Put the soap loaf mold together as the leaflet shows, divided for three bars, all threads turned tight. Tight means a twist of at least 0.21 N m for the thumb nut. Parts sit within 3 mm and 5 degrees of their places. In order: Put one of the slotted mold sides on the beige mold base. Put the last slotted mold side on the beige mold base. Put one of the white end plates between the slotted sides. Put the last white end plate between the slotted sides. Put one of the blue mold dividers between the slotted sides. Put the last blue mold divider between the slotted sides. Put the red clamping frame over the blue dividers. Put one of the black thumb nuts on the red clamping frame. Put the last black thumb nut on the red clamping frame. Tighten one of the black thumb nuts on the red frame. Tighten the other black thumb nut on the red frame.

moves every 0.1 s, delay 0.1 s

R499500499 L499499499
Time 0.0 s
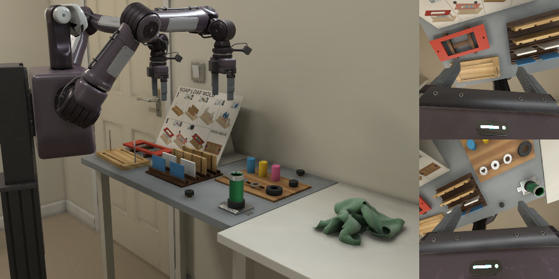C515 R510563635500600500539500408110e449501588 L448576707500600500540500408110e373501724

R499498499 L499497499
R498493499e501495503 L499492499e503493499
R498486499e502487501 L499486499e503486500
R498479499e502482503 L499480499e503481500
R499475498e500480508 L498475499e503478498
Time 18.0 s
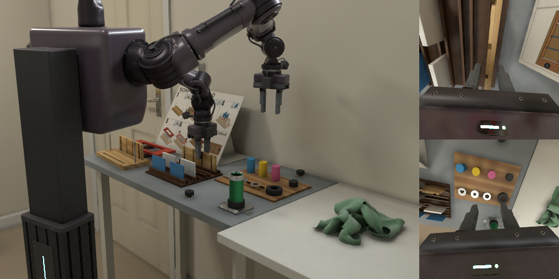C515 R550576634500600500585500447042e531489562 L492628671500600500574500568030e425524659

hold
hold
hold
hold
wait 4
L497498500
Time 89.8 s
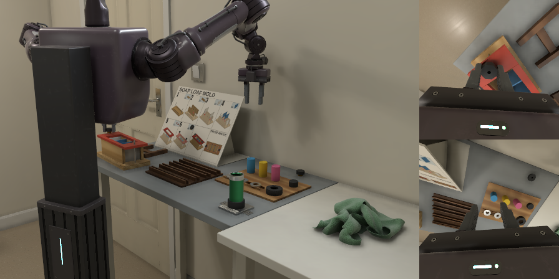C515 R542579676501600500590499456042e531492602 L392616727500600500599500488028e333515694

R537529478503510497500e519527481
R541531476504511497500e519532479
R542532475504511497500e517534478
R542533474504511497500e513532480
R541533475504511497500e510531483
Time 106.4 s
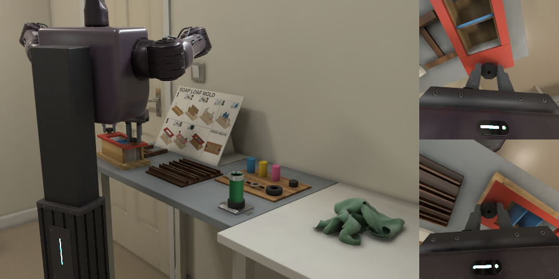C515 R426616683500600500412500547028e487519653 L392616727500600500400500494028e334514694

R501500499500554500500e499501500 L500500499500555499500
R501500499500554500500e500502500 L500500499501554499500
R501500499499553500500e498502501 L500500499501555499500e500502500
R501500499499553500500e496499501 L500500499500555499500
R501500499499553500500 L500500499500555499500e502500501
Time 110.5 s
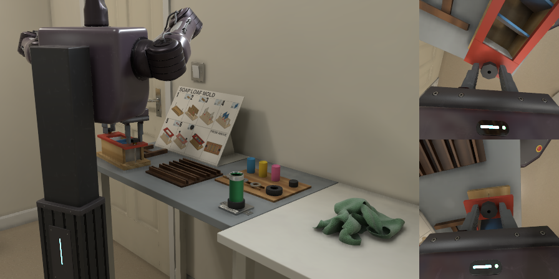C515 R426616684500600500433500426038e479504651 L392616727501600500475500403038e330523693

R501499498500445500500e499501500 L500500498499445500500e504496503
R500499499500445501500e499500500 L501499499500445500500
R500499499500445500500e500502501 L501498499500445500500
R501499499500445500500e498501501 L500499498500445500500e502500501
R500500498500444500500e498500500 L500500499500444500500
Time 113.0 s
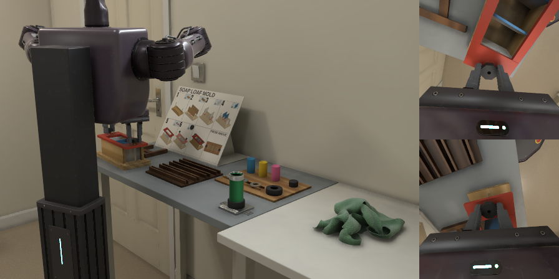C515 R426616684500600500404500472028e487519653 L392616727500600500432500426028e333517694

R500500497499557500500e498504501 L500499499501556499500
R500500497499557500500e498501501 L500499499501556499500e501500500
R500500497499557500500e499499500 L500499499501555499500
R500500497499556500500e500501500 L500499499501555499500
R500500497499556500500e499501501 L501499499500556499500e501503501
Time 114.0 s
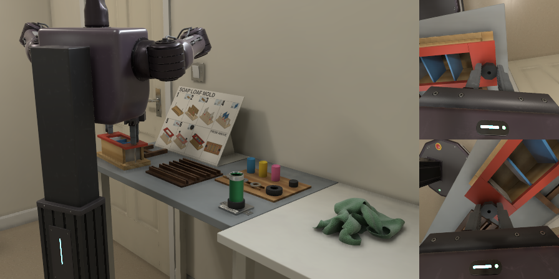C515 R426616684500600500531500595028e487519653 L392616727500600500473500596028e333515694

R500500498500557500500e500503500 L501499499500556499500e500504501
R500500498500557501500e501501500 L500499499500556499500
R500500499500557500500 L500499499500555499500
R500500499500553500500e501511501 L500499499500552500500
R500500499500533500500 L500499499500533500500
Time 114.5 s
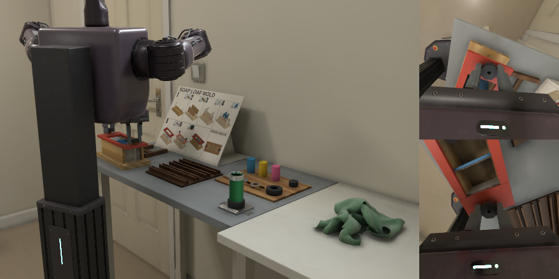C515 R426616683500600500598500519028e487521653 L392616727500600500569500572028e334513694

R500500499500512500500
hold
hold
R500500499500499500510 L500499499500500500510
hold
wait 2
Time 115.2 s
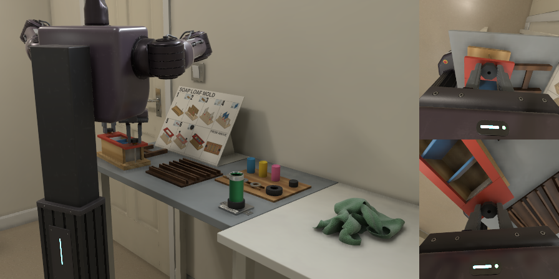C515 R426616683500600500600500509030e487522653 L392616727500600500576500565031e334512694

hold
hold
R501499498500496500500 L501499497500496500500
R501499498500477500500 L501499497500477500500
R501499498501456501500 L500499498500456500500
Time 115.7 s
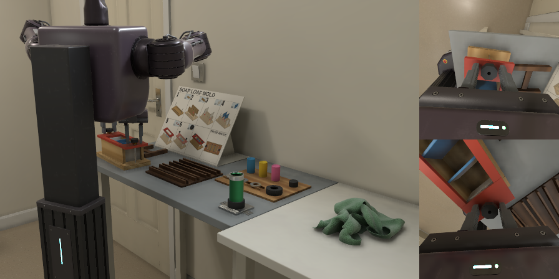C515 R425616684500600499599500516038e487521653 L392616727500600500571500570038e334513694

R500499499501446501500e495483499 L500500499500446500500
R500499499500445500500 L500500499500445500500
R500499498500445500500 L500499498500445500500
R501499499500445500500e490482499 L500498498500444500500e499505500
R501499498500444500500 L501499499500444500500
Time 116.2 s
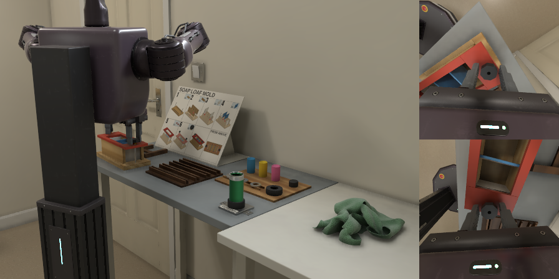C515 R425616683500600499538501592038e484512652 L391616727501600500477500597038e332518694

R500499498500444500500 L501499499500445500500
R501499499501445500500e489482497 L500499498500445500500
R501499499501445501500e491488498 L500499498500445500500
R500499498500445500500e497498500 L501499499500445500500
R500500498500445500500e498502501 L501499499500445500500
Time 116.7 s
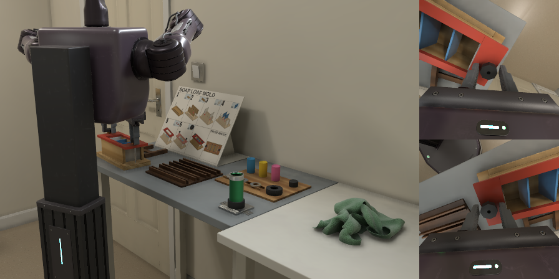C515 R426616684500600500438500578038e479504651 L392616727501600500404501528038e331522694

R501500499500445500500e499500500 L500499499500445500500
R501499499500445500500e500501500 L500500498499445500500
R500499498500445500500e499500500 L501499498500444500500e503502502
R500499498500445501500e499500500 L500499498500444500500e504496502
R500499498500444501500e500502501 L501498499500445500500
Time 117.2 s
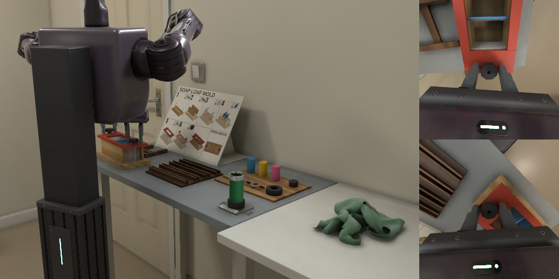C515 R425616684500600500401500485038e479504651 L392616727501600500428501430038e330523693

R501499499500445500500e498501501 L501499499499445500500
R501500499501445500500e498501501 L501499498500444500500e502502501
R500500499501444500500e500503501 L499500498500444500500e502498500
R501499498500444500500e500503501 L500499499500445500500
R501499498500445500500e499500500 L501499499499445500500
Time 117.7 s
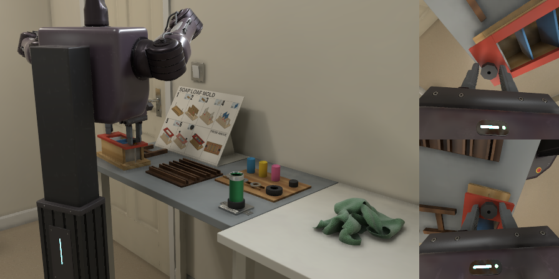C515 R425616684500600500465500406038e479504651 L391617727501600500526500403038e330523693

R500499499500445500500e498500500 L501499498500445500500e503499502
R500500499500445500500e499502501 L500499498500445500500
R501499498500445500500 L500498499500445500500
R501499498500448500461 L500499499500448500461
R500499499500468500500 L500500498500468500500
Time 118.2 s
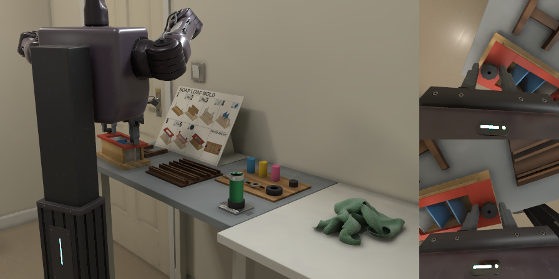C515 R426616683500600500563500423038e477501650 L392616727500600500596500474038e330524693

R500499499500489500500 L500499498500489500500
hold
L500499499500500500500
hold
R501500499500504500500 L500499499500504500500
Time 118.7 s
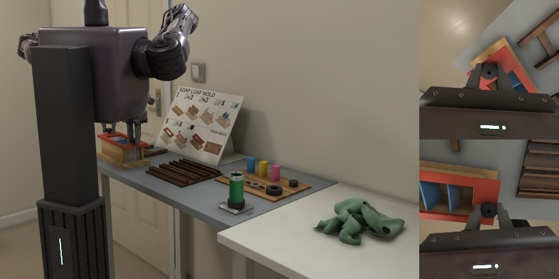C515 R425616683500600500577500436029e476500650 L392616727501600500600499493028e330525693

R501500499500524500500 L500499499500524500500e505494502
R501500499500545500500 L500499499500545500500
R501500498500554500500 L500499499500553500500
R501500498500556500500 L500499499500555500500
R501500498500555500500 L500499499500556500500e503492501
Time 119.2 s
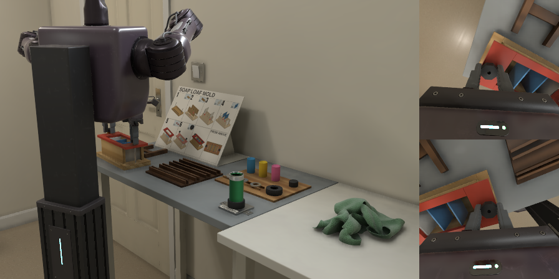C515 R425616684500600500520500402028e481508652 L392617727501600500574499433028e331522694

R501500498500555500500 L500499499501556500500
R501500498500556500500 L500499499501556500500
R501500497500556500500 L500499499501555500500
R501500497500556500500 L500499499501555500500e503493501
R501500497500555500500e502511501 L500499499501556500500
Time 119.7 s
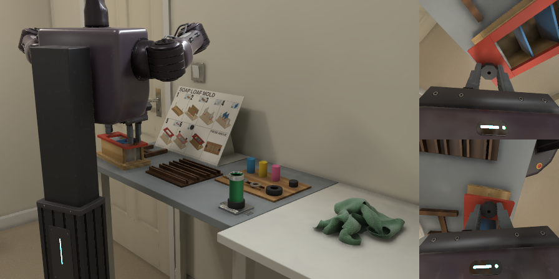C515 R425616684500600500424500435028e487518653 L392617727500600499478500402028e332519694

R501500497500555500500e499506501 L500499499501556500500
R500500497500556500500e497502501 L500499499501556499500
R500500497500556500500e497502501 L500499499501555499500
R500500497499555500500e498500500 L501499499501555499500e502499501
R500500497499555500500e499499500 L501499499501555499500
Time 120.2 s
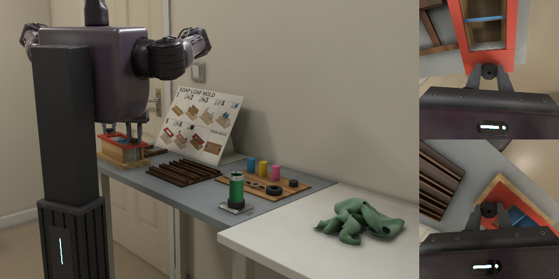C515 R426616684500600500406500534028e487519653 L392617727500600500404500471028e333515694

R500500497499556500500e499501500 L501499499501556499500
R500500497499556500500e498501501 L501499499500556499500e501505501
R499500497499555500500e498503501 L501499499500555499500
R499500497499555500500e497501501 L500499499500555499500
R499500498499556500500e498501501 L500499499500556499500e500502500
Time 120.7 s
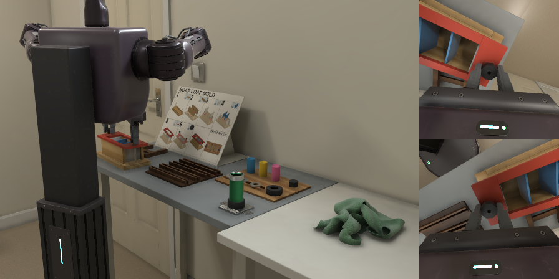C515 R426616684500600500484500599028e487519653 L392617727500600500428500569028e334515694

R499500498499556500500e497502501 L500499499500556499500
R499500498500556500500e500499500 L500499499500555499500
R500500498500556500500e499502500 L501499499500555499500e500503501
R500500499500555500500e500500500 L501499499500556499500
R500500499500556500500e501503500 L500499499500556499500
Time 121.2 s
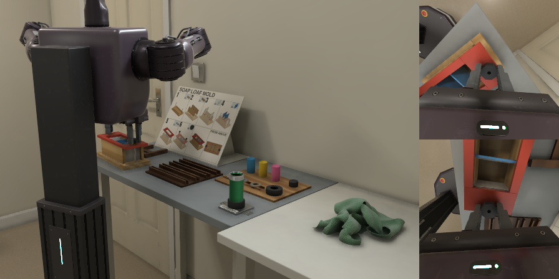C515 R426616683500600500578500562028e487519653 L392617727500600500525500597028e333515694

R500500499500552500500 L500499499500552500500
R500500499500532501500 L500499499500532500500
R500500499500511500500
hold
hold
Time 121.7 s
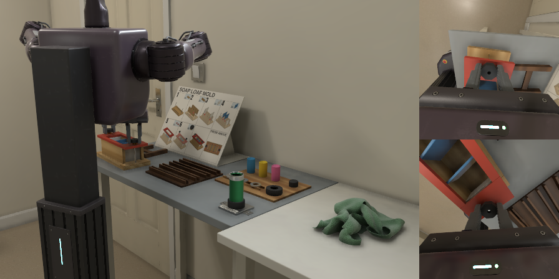C515 R426616683500600500600500506028e487522653 L392617727500600500575500566028e334514694

R501500499500500501510 L500499499500500500510
hold
R501500499500500500500
hold
hold
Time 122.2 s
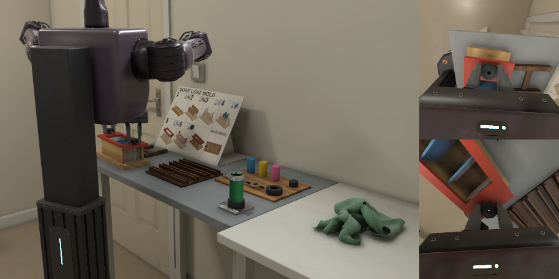C515 R426616683500600500600500506034e488522653 L392617727500600500576500566032e334514694

hold
R500499498500496500500 L501499497500496500500
R500499498500476500500 L501499497500477500500
R500499498500456500500e495484500 L500499498500456500500
R500499499500447500500 L500499499500447500500
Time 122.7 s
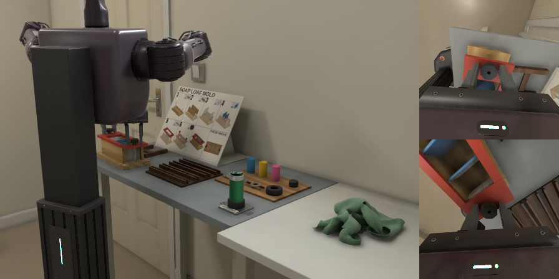C515 R426617683500600500595500531038e487519653 L392617727500600500557500582038e333515694

R500499499500445500500 L500499499500445500500
R501500499500444501500e493484499 L500500498500444500500
R501499499500444501500 L501499498500444500500
R501499498501445500500 L501499498500445500500
R500499498501445500500e488482498 L501499499500445500500e500505501
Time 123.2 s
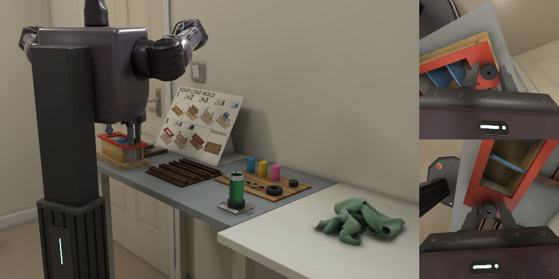C515 R426617684500600499520501598038e483510652 L392617727500600500457500590038e332520694

R500499499500444500500 L500499499500444500500
R500499499500445500500e492492499 L500499499500444500500
R501499498500445500500e499500500 L500500498500445500500
R501499498500445501500e500501500 L501499499500445500500
R501500499500445501500e498500500 L501499498500445500500
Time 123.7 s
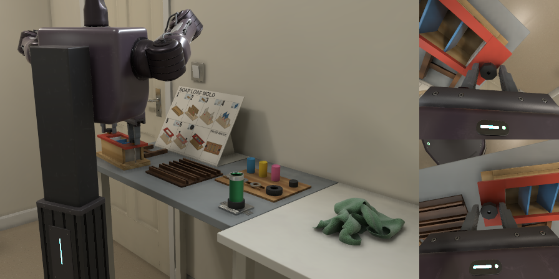C515 R425616683500600500425500566038e480505651 L392617727501600500400501507038e331523694

R500500499500444500500e499502501 L501499498500444500500
R500499498501444500500e499502501 L500499498500445500500e503499501
R500499498500445500500e498499500 L500499499500445500500e504496502
R501499498500445500500e498499500 L501498499500445500500
R501499499500445501500e500503501 L501499498500444500500
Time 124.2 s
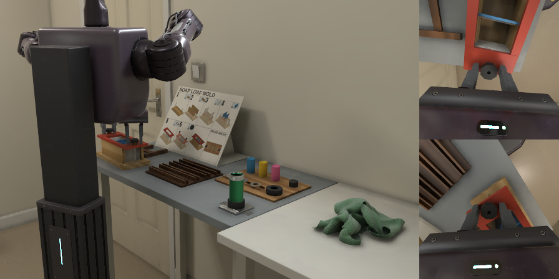C515 R425617683500600499406500467038e479504651 L392617727501600500445500417038e330523693

R501500499500445501500e499500500 L500499498499444500500e503500501
R500500499501445500500e498500500 L500499499499445500500e503497502
R500499498501444500500e500503501 L500499499500445500500
R500499498500444500500e501503501 L500499498500445500500
R501499499500445500500e498501501 L501499498500445500500e503498501
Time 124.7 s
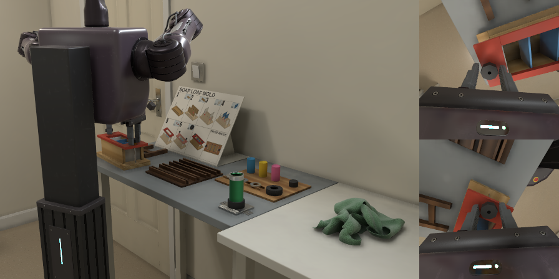C515 R425617683500600500483500402038e479505651 L392617727501600500545500411038e330524693

R501499499500445500500e499499500 L501499499500444500500
R501499498500445500500e499502501 L501499499500444500500
R501500498500448500461 L500499498499448500461
R500500499500468500500e496498500 L500499499500469500500
R500499498500489500500 L500499499500489500500
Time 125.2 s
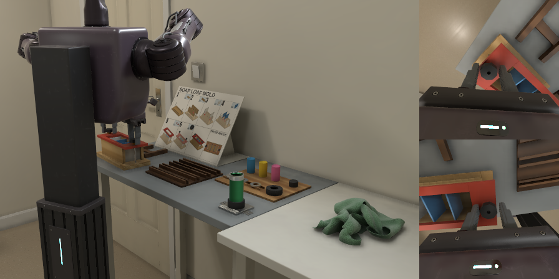C515 R426617684500600500573500431038e478503651 L392617727501600500599499489038e330525693

L501499498
R501499499 L501499498
hold
R501499499500504500500 L500499498500504500500
R501499499500524500500 L500499498500524500500
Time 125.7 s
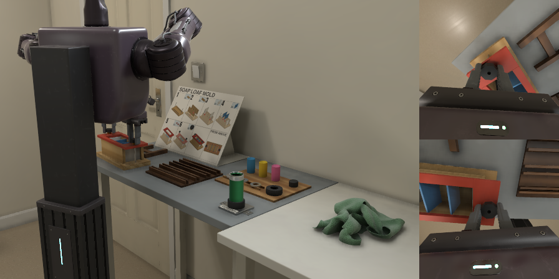C515 R425617683500600500575500434028e479504651 L392617727501600500600499493028e330525693

R501499499500545500500 L500499498501545500500e503494501
R501499498500554500500 L500499498501554500500
R501499498500555500500 L500499498501555500500
R501499498500555500500 L500499498501555500500
R501499498500555500500 L500499499501555500500e505493502
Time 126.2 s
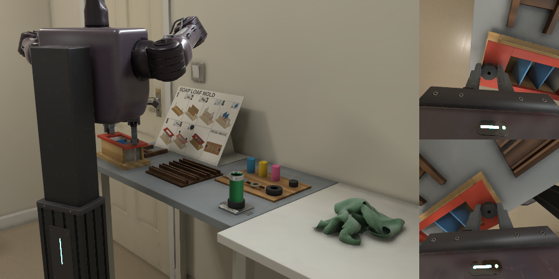C515 R425617684500600500497500400028e484513652 L392617727500600499558499419028e331522694

R501499498500555500500 L500499499501556500500
R501499497500555500500 L500499499501556500500
R501499497500555500500e501508501 L500499499501555499500e502494500
R501499497499555500500e498504501 L500499499501555499500
R500499497499555500500e497501501 L500499499501556499500
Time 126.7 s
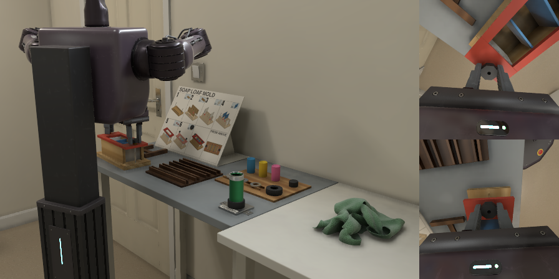C515 R426617684500600500412500453028e487520653 L392617727500600499458499409028e332518694

R500500497499555500500e499499500 L500500500501555499500
R500500497499555500500e499499500 L500500500501555499500
R500500497499556500500e499499500 L500500500501556499500
R500500497499555500500e499502501 L500500500501555499500e500500500
R500500497499555500500e498502501 L500500500501555499500
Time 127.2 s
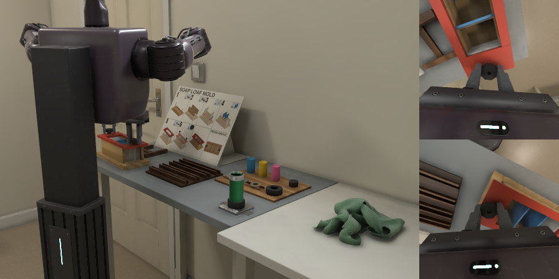C515 R426617684500600500416500554028e487519653 L392617727500600500400500493028e333515694

R500500497499555500500e498502501 L501500500501556499500
R500500498499555500500e499500500 L501500500500555499500e498503500
R500500498499555500500e500500500 L501500500500555499500
R499500498500555500500e500502500 L501500500500556499500e498504500
R499500498500555500500e501502500 L501500499500556499500
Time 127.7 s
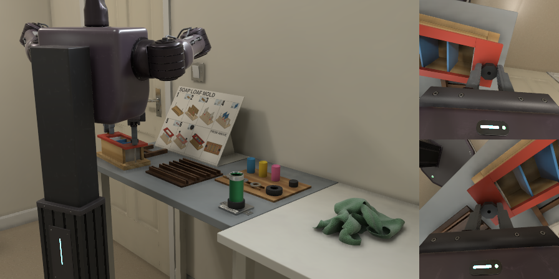C515 R426617684500600500505500600028e487519653 L391617727499600500444499583028e333515694

R499500498500556501500e501502500 L501500499500555499500
R499500498500556501500e499500500 L501500499500555499500e500503501
R500500499500555500500e501502500 L501500499499556499500
R500500499500555500500e502505500 L501500499499556499500
R500500499500552500500e499504501 L501500499500552500500
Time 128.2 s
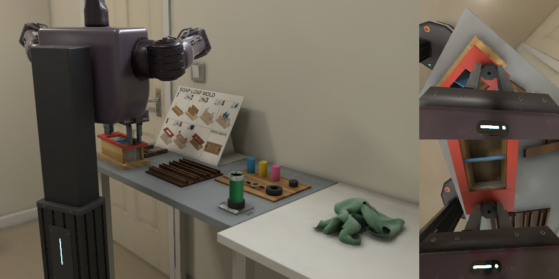C515 R426617683500600500589500545028e487520653 L391617727500600500545500589028e333515694

R500500499500532500500 L501500499500532500500e504498502
R500500499500511500500
hold
L501500498500500500500
R500500499500500500510 L501500498500500500510
hold
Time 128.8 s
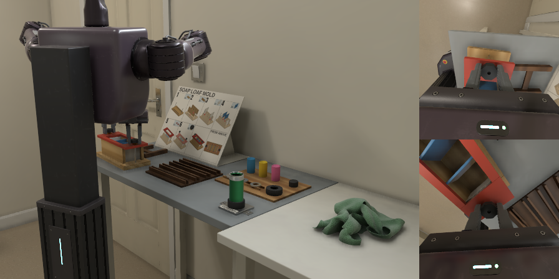C515 R426617683500600500600500507028e487521653 L391617727500600500576500565028e334514694

hold
hold
R501499499500496500500 L500498499500496500500
R501499498500476500500e497491500 L500498499500476500500
R500499498500455501500 L500499498500455500500
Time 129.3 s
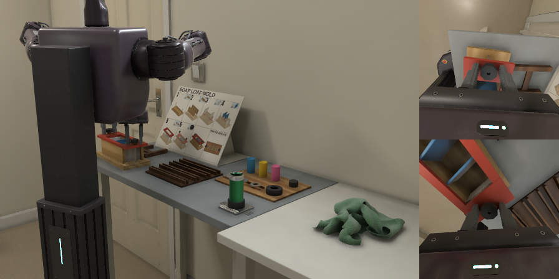C515 R426617684500600499599500514038e487520653 L392617727500600500571500570038e333515694

R500499498500446500500e492484500 L500499498500447500500
R501499499501445500500 L501499499500445500500
R501499499501445500500e490482499 L501499499500444500500
R501499498500445500500 L500499498500445500500
R501499498500445500500e488482498 L500499498500445500500
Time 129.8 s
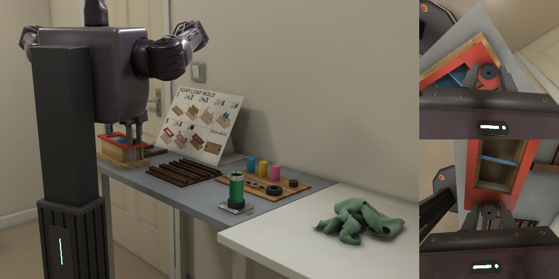C515 R425617684500600500540500592038e482510652 L392617727500600500477500597038e332519694

R500499498500445500500 L501499498500445500500
R501499499500445500500e492490498 L500499499500445500500e501504502
R501500499500444501500e496496499 L500499499500444500500
R501500499500445501500e499500500 L501499499500444500500
R501499498500445500500e500503501 L501499499500445500500
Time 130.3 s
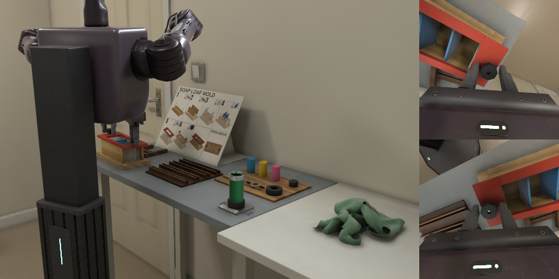C515 R425617684500600500440500580038e479505651 L392617727501600500404501528038e331522694

R500499498500445500500e501503501 L500499499500445500500
R500499498500445500500e499502501 L500499498500445500500
R500499499501445500500e498500500 L501499498500445500500e502500502
R500500499501445501500e500500500 L500499498500445500500
R501500498500444501500e498502501 L501499499500445500500
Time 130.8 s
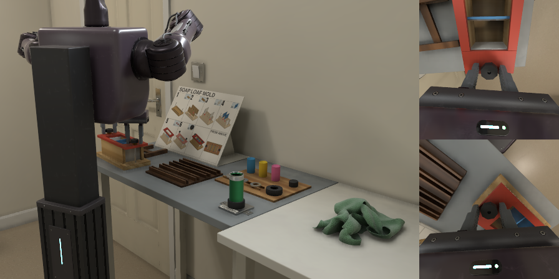C515 R425617684500600500401500487038e479505651 L392617727501600500428501430038e330523693

R501499498500444500500e496501501 L501500498499444500500
R500499499500445500500e498501501 L500499499499444500500e504497501
R500499499500445500500e499502501 L499499498500445500500
R501500498500445500500e500503501 L501498498500445500500
R501500498500445501500e499501500 L501499498500445500500e503502502
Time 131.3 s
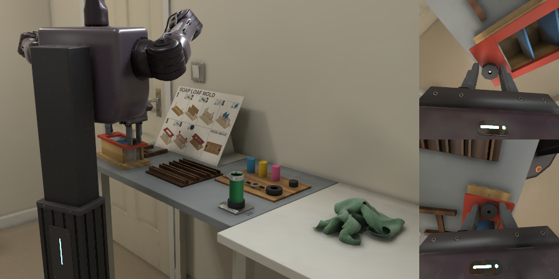C515 R426617684500600499463500407038e479505651 L392617727501600500526500403038e330524693

R500499499500445501500e500501500 L500499499500445500500e504497502
R501499499501444500500e500503501 L500499498499444500500
R501499498501444500500e497498500 L501499499500444500500
R500499498500448500461 L500500499500449500461
R500499499500468500500 L500499498500468500500
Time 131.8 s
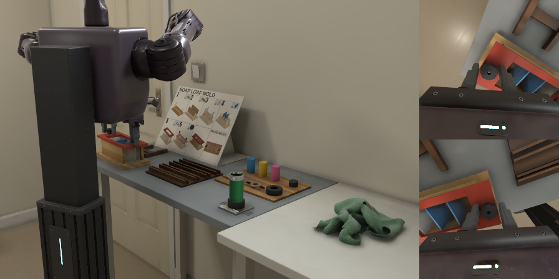C515 R426617683500600500562500422038e478503651 L392617727500600500597500474038e330525693

R500499499 L500499498
R501500498500499500500
hold
L500499498500500500500
R501500499500504500500 L500499498500504500500
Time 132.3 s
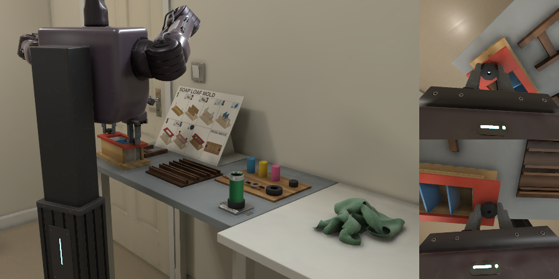C515 R425617683500600500575500434028e477502651 L392617727501600500600499493029e330525693

R501500499500524500500 L500499498500524500500
R501500499500546500500 L500499498500546500500e505493502
R501500499500556500500 L500499498500555500500
R501500498500557500500 L500499499500557500500
R501500498500557500500 L500499499501557500500
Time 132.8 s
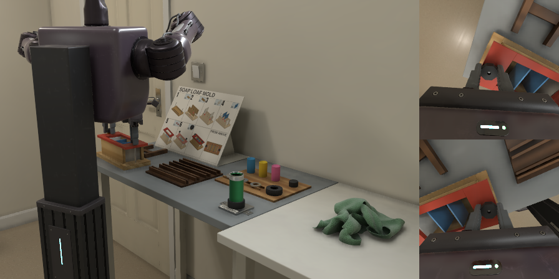C515 R425617684500600500517500401028e482509652 L392617727501600500573499431028e331523694

R501500498500557500500 L500499499501557500500e503493501
R501500498500557500500 L500499499501558500500
R501500498500557500500 L500499499501557500500
R501500498500557500500e504515501 L500499499501557500500
R501500497500557500500e500507501 L500499499501557499500
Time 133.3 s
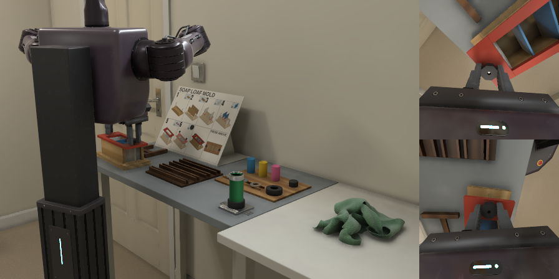C515 R425617684500600500421500439028e487519653 L392617727500600499473499404028e332520694

R501500497500557500500e500502500 L500499499501557499500
R501500497499557500500e499502500 L500499500501558499500e504493501
R500500497499557500500e497502501 L500499500501557499500
R500500497499557500500e498503501 L500499500501557499500
R500500497499557500500e498500500 L501499500501557499500e502501501
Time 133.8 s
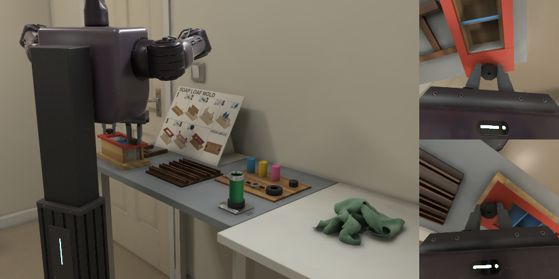C515 R426617684500600500409500542028e487520653 L392617727500600499402500480028e334515694

R500500497500557500500e500501500 L501499500501557499500
R500500498500557500500e499502500 L501499500500557499500e501502501
R500500498500557500500e496499501 L501499500500558499500
R500500498500557500500e498500501 L500499499500558499500e500500500
R500500499500554500500e498499500 L500499499500554499500e498506500
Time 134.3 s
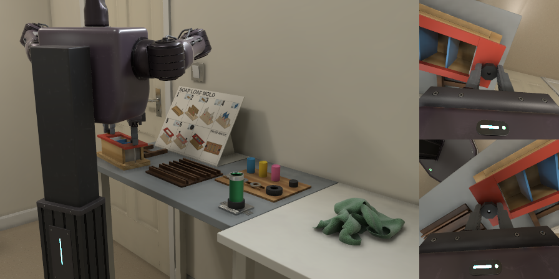C515 R426617683500600500494500600028e487520653 L392617727500600500436500577028e334515694

R500500499500534500500 L500499499500534499500
R500500499500513500500 L500499499500513499500
L500499498500504500500
R502500500
R502500500500503500511 L499499498500502500511
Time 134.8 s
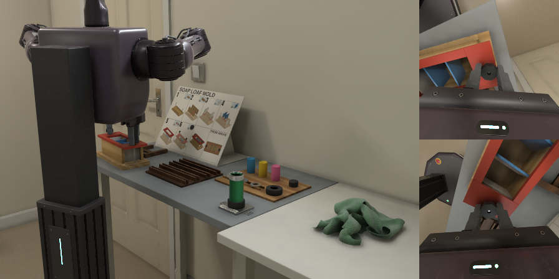C515 R425617683500600500533500595028e486519653 L392617727501600500471500596028e333516694

hold
hold
L500499498
hold
hold
